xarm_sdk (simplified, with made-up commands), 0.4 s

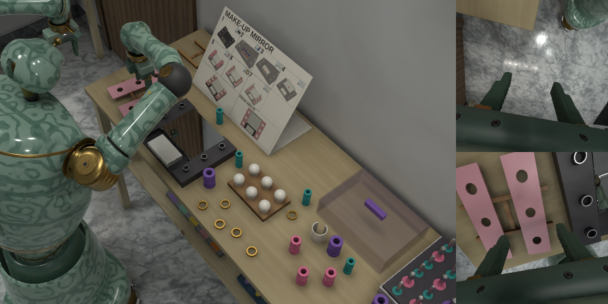R 532 -23 107, 0 -1 -100, -37 -93 0, 71. L 466 282 106, -7 1 -100, -97 24 7, 60. Base. Camera -333 -1043 1438, 48 37 -79, 61 -79 0
right.set_servo_cartesian([531.8, -23.3, 107.0, 179.8, -0.3, -21.7])
right.set_gripper_position(551)
left.set_servo_cartesian([466.4, 282.4, 105.6, 176.1, -0.2, -104.2])
left.set_gripper_position(465)
base.move(0.0, 0.0, 0.0)

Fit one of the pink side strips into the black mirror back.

right.set_servo_cartesian([531.3, -22.5, 54.8, 179.8, -0.2, -22.2])
left.set_servo_cartesian([466.3, 282.1, 105.8, 176.1, -0.2, -104.2])
base.move(0.1, 0.2, 0.0)
